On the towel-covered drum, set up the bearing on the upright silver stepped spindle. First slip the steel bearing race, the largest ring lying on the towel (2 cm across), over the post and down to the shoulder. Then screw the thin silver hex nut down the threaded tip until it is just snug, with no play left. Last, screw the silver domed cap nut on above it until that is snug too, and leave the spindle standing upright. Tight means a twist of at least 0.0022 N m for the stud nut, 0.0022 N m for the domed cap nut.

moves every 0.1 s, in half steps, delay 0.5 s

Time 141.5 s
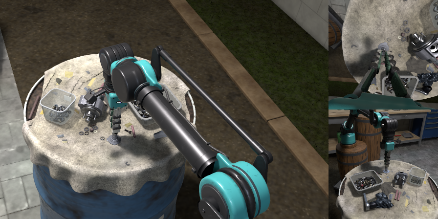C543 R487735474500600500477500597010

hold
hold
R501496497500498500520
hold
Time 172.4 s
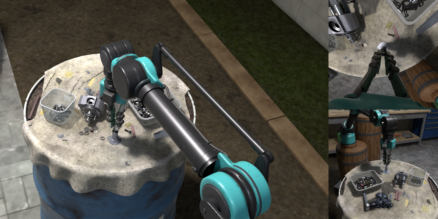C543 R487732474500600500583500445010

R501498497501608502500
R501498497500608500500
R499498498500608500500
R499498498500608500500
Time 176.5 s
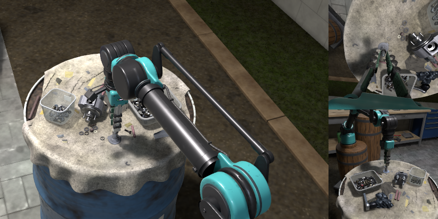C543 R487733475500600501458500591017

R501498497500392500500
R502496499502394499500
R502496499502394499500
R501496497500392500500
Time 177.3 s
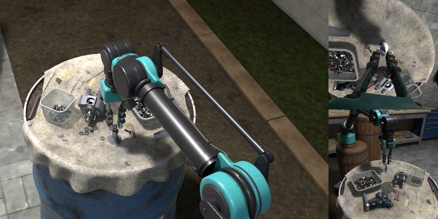C543 R487732475500600500411500455017

R501496497502392499500
R501496497500392500500
R501496497500394500500
R501496497500394500500
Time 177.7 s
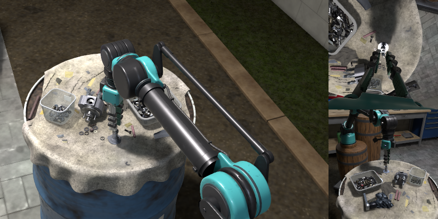C543 R487732475500600500471500404017

R501496497500392500500
R501496497500400500500
R501496497500438500500
R501496497500478500500
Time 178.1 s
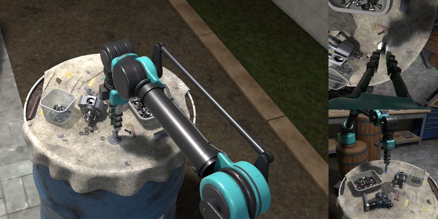C543 R487732475500600500549500413017

hold
hold
R502496499503500501491
hold
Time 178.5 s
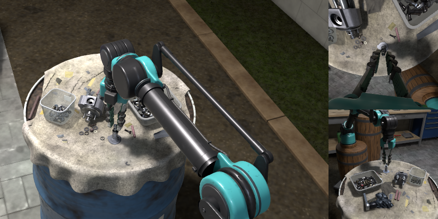C543 R487732475500600500596500473017

R501496497500500500500
hold
hold
hold
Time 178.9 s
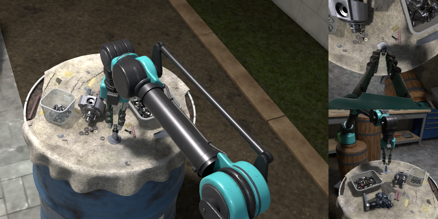C543 R487732475500600500598500483017

hold
hold
R501498497500508500500
R501498497500546500497
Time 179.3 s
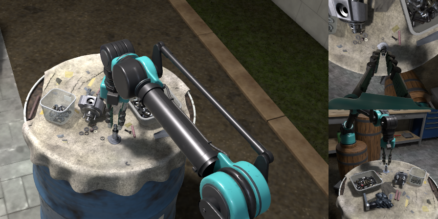C543 R487732475500600500599500483017

R501500497500584500500
R501500497500602500500
R501498497500606500500
R501498497500608500500
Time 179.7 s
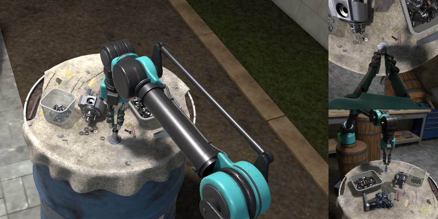C543 R487732475500600500598500482010

R501498497500608500500
R501498497500608500500
R501498497500608500500
R501498497500606500500
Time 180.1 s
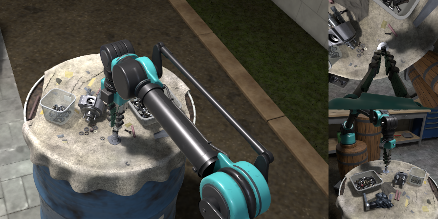C543 R487733475500600500570500428010

R501498497500606500500
R501498497500608500500
R501498497501608502500
R501498497501606502500
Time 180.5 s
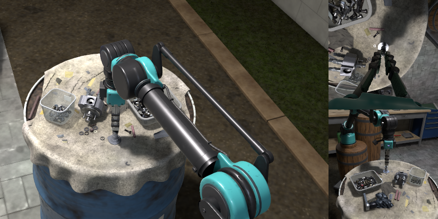C543 R487733475500600500496500400010

R501498497498606501500
R501498497498608501500
R502498499500608500500
R501498497500606500500
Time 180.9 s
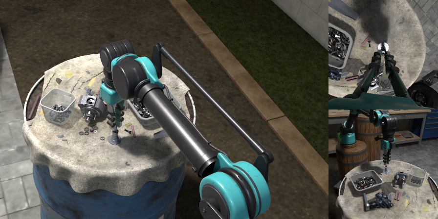C543 R487733475500600500425501434010

R501498497501606502500
R501498497501608502500
R501498497500608500500
R499498498500608500500
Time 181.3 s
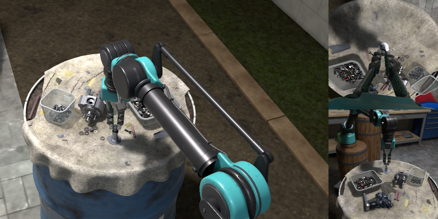C543 R487733475500600500400500508010

R499498498501606502500
R501498497501606502500
R502498499500608500500
R502498499500608500500
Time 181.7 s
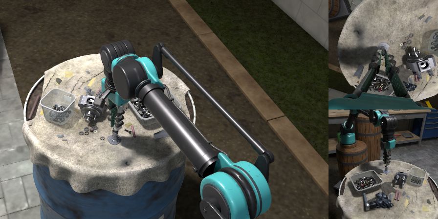C543 R487733475500600500437500577010

R501498497501600502500
R501498497501562502500
R501498497500522500500
hold
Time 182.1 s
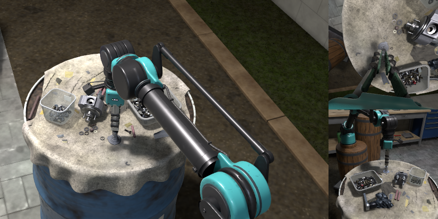C543 R487733474500600500512500599010

hold
hold
R502498499500498500507
hold
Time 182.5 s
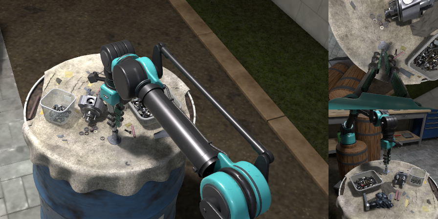C543 R487733475500600500564500577010

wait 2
R501496497500486500500
R501496497500446500500
R501496497500410500500
R501494497501396502500
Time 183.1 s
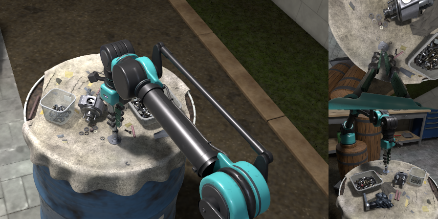C543 R487733475500600500565500576013

R501494497501394502500
R501496497502392499500
R501496497502392499500
R501494497500392500500
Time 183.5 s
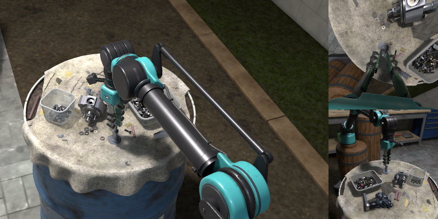C543 R487733475500600500550500587017

R502494499500394500500
R501496497500394500500
R501496497500392500500
R501496497500392500500
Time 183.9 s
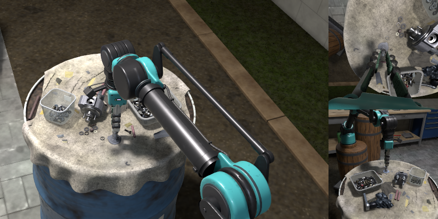C543 R487733475500600500473500596017

R501496497502394499500
R501496497502394499500
R501496497500392500500
R501496497500392500500
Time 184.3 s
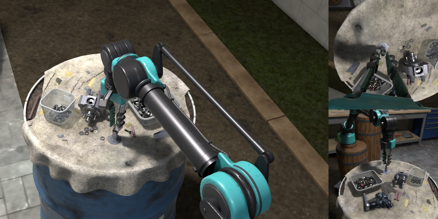C543 R487733475500600500412500548017

R501496497502394499500
R501496497502394499500
R501496497500392500500
R502496499500392500500
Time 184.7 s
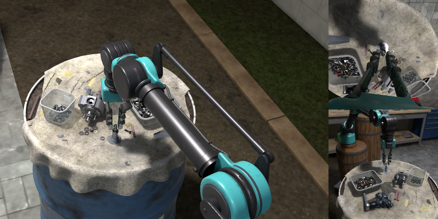C543 R487733475500600500405500470017

R502496499500394500500
R501496497502394499500
R501496497502392499500
R501496497500392500500
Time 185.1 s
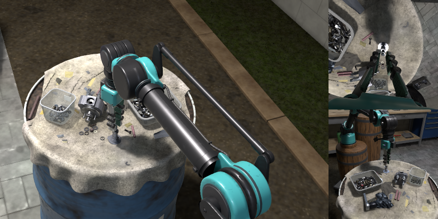C543 R487733475500600500456500410017

R501496497500394500500
R501496497500394500500
R501496497500406500500
R501498497500446500500
